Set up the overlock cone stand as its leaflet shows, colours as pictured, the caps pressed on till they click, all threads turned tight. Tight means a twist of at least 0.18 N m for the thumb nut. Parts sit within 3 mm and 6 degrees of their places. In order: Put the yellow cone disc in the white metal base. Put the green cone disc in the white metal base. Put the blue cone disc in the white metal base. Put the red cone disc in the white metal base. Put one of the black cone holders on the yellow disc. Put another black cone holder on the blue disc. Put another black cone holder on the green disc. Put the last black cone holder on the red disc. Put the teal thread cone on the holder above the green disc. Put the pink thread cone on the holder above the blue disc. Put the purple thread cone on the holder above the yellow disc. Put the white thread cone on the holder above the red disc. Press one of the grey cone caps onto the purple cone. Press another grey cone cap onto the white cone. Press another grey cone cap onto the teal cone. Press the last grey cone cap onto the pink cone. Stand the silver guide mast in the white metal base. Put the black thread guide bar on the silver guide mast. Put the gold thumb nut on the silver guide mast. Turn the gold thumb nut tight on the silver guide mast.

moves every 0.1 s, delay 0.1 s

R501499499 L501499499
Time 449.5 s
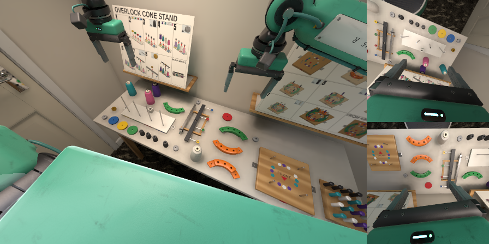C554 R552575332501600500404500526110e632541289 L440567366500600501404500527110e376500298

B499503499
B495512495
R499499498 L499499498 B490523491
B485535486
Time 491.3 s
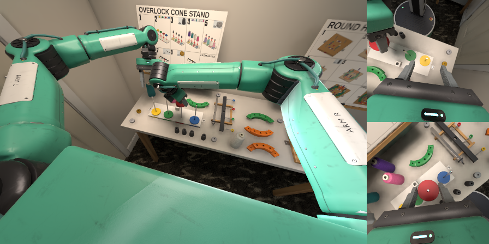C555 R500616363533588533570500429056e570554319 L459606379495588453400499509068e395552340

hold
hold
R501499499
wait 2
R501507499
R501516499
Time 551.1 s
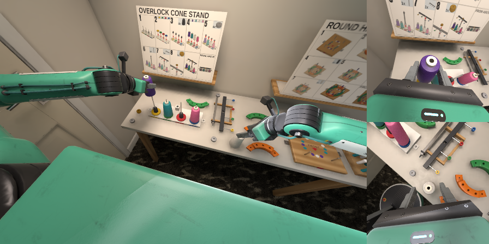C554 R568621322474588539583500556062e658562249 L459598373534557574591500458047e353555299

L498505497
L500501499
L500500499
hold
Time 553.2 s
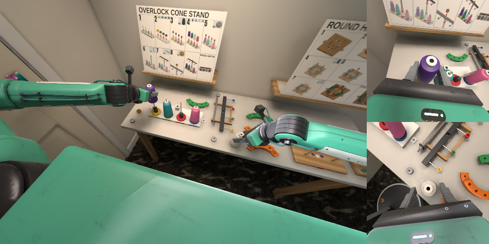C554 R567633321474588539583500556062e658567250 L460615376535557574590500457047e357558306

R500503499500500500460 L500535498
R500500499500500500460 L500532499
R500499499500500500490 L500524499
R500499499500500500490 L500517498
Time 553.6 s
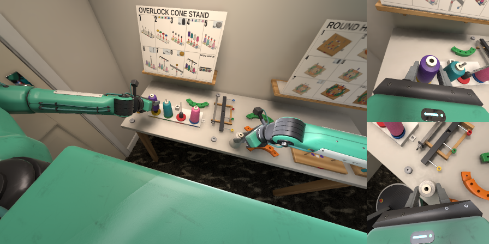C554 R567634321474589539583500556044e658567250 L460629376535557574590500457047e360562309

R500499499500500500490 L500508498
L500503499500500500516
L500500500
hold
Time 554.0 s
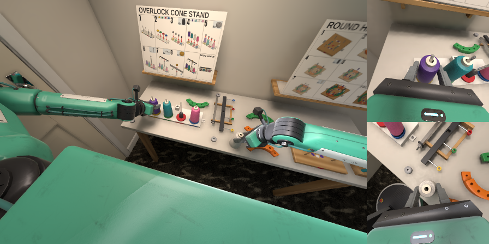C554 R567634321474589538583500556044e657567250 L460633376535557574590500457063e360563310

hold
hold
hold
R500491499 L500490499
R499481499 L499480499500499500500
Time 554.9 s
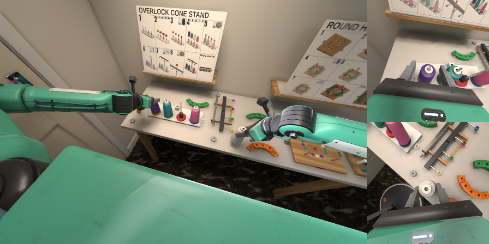C554 R563618324473589538582500557044e656560254 L457616377524557578596500471063e358558308

R459463524500497500500e476481552 L473469503500464501500
R452471527500496500500e471484556 L475481502501466501500
R449475528501496500500e465485556 L481490501501473501500
R448475529501496500500e461485553 L486493500500481500500
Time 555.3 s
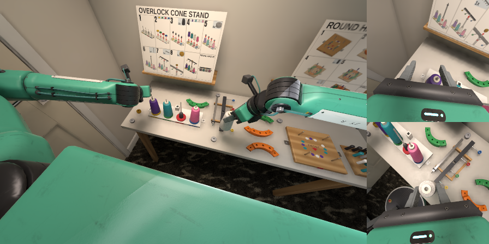C554 R544605334472589536579500562044e644552276 L447607377486557581599500517063e365554317

R448476528501496500500e458486549 L493496499500490500500
R448475528501496501500e457488544
R449476528500496501500e455488540 L500499499
R449477529500496501500e454488536
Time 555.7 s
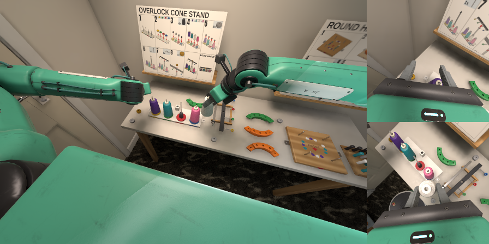C554 R523595347469589534575500566044e626547295 L445607377479557579597500525063e368553319

R450478529501496500500
R452481527501496500500
R460495524
R471509519501499501500
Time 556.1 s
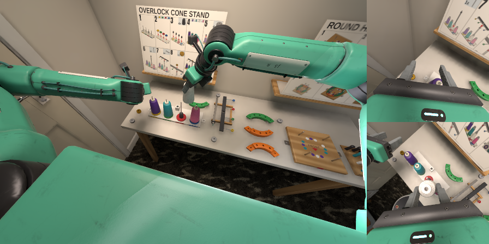C554 R503589358468589533572500570044e607543307 L445607377479557579597500525063e368553319

R483516512501499501500
R493515506
R499510502
R500505500
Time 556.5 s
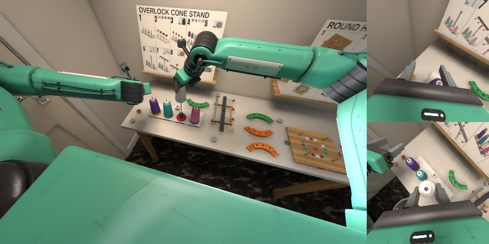C554 R498595362467589533571500571044e602547310 L445607377479557579597500525063e368553319

hold
R501500498
hold
hold
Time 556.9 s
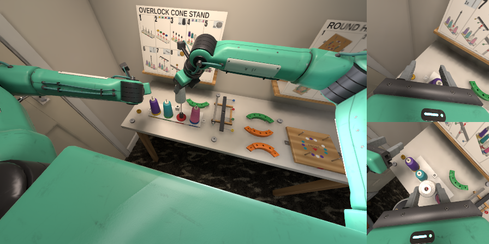C554 R498596362467588533571500570044e602547310 L445607377479557579597500525063e368553319

R501499499
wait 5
R502498498
hold
hold
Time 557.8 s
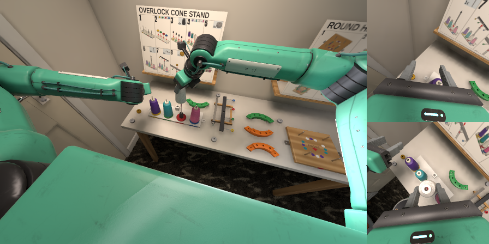C554 R498596362467588533571500570044e603547310 L445607377479557579597500525063e368553319

hold
R501508498 L496506495497494499500
R501518498 L490514490494488498500
R501529499 L484523484490480496500
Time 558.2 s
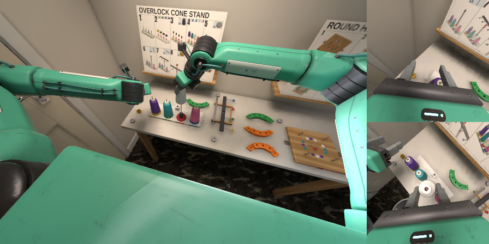C554 R498599362467589533571500571044e603549310 L443610376474561575594500533063e369554320

R501534500 L478531478487473494478
R501538499 L472539473485466491500
R501538498e500520501 L469544470484462488500
R501537498e498518502 L470542471486463486500
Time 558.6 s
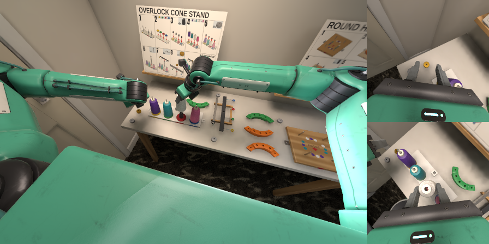C554 R498615362467589533571500570044e602558311 L432626365456578544570499572041e369559320

R501535499 L475537474489468487500
R501527499 L484529483493479491500e491508490
R501518499 L493522491497491495500e498502497
R502509499 L498512497e502501501
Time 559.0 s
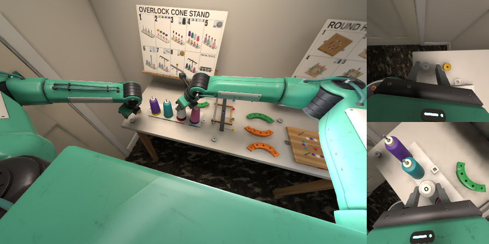C554 R498627363467588533571500571044e602564311 L425639358458588520543500590041e365562316

R501505498500500500518 L500503498500499500500e501503501
Le501503501
hold
hold
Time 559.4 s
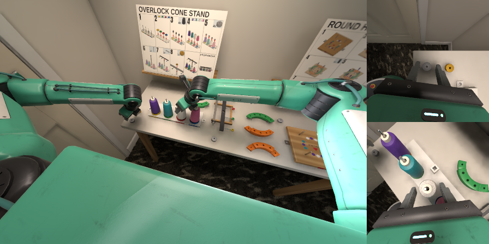C554 R498628362467589533571500571062e602564311 L424640358458588520543500590041e365563316

R501499499 L501499499
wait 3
L500507499
L500515499
L500519499
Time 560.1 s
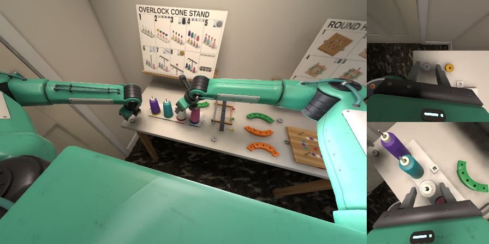C554 R498628363467589533571500571062e602564311 L424642358457588520543500590041e366564317

L500518499
L500514499
L501508499500501500460
L501503499500500500460
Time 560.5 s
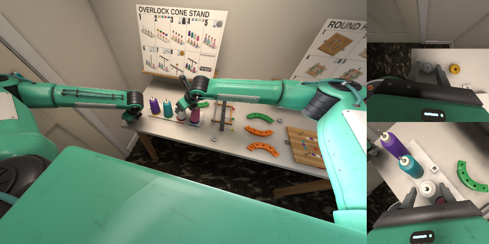C554 R498628362467589533571500571062e602564311 L424649358457588520543500590041e367566318

L501500499500500500460
hold
hold
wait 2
L500499498500500500500
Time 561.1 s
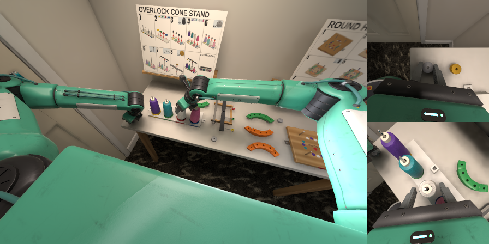C554 R498628362467589533571500571062e602564311 L424650358457588520543500590027e367566318

hold
L500499499
hold
R501495499 L500495499
R501487499 L500487499
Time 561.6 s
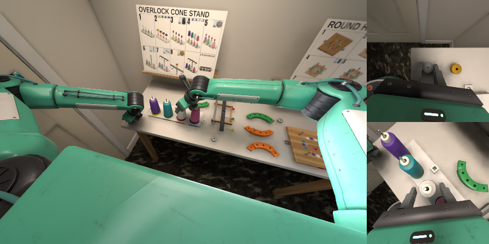C554 R498628362467589533571500571062e602564311 L424649358458588520543500590027e367566318

R504476495 L502475500500501500500
R509467490 L505464501500504500500e496486497
R519463482500502500500 L512455504500511500500e498483499
R530465474500506500500 L522451508500521500500e501484502
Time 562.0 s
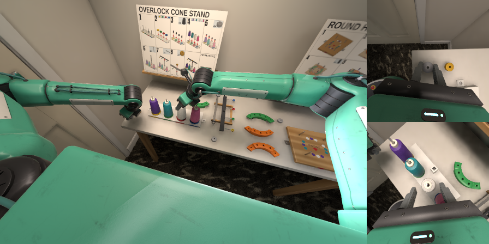C554 R502616359468589533572500570062e607557309 L427636359460589523550500587027e365561316

R538478468500509500500 L533454513500531500500e504486505
R543497465500513500500 L542461517501540500500e507486508
R545517464499516500480 L545468520501544500500
R544530466499517500500 L546471520500545500500
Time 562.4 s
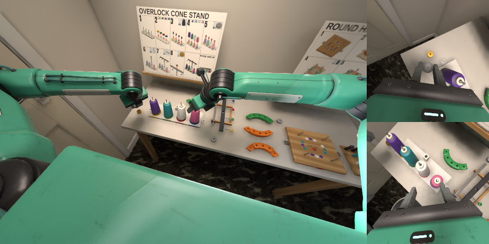C554 R519614345474588539583500556050e622555300 L442620366476588541587500549027e367557319

R541537469500517500500 L542474518500542499500
R540539469500517499500 L537478515500537499500
R537536471500516499500e523522478 L528485511500528499500
R532531475500514500500e518519480 L518495506500517499500e505496504
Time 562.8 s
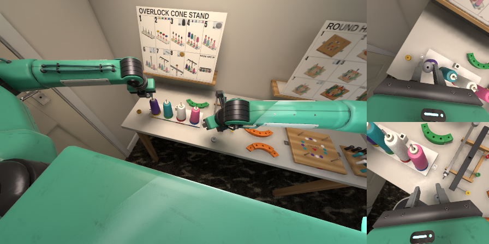C554 R535630333484588544594500535042e633565290 L457611373500588547600501499027e369554321

R523526482499510500500 L510502503501509499500
R512522489499506500500 L504503501
R505516496 L500502499500501500500
L499501499
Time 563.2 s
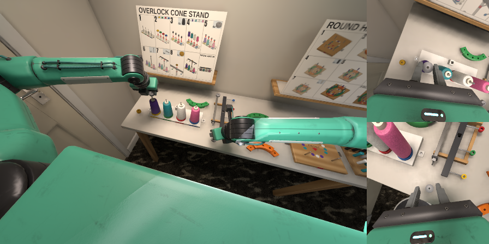C554 R542639328488589545597500525042e637571285 L460612374504588547600500491027e369553321

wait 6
R500500499
hold
hold
hold
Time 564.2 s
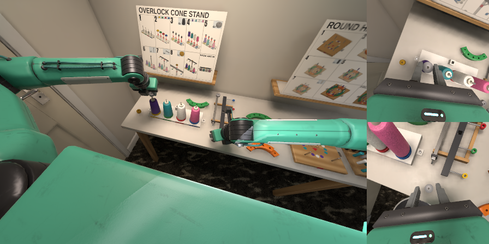C554 R542639328488589545597500525042e637572285 L459612374504588547600500491027e369553321

R500499499 L500500498
L499502498
L499504498
L499505498
L500505498
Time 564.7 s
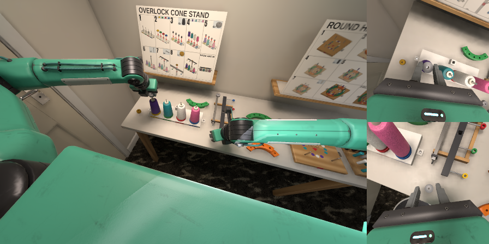C554 R542639328488589545597500525042e637572285 L459614374504588547600500491027e369554320

L500505499
L501505499
L501505499
L501505499
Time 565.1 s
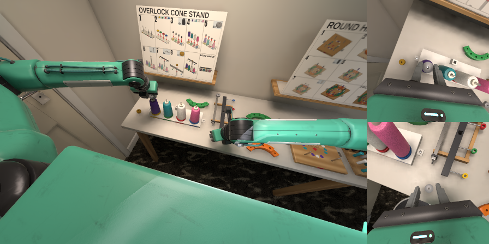C554 R542639328488589545597500525042e637572285 L459616374504588547600500491027e369555321

L501505499
L501505499
L501505499
L501505499
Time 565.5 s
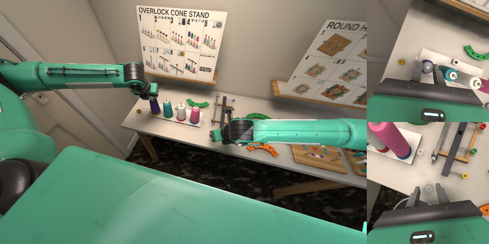C554 R542639328488589545597500525042e637572285 L459619374504588547600500491027e369555321

L501505498
L501508498
L501499500500500500500
L501499499499500500500
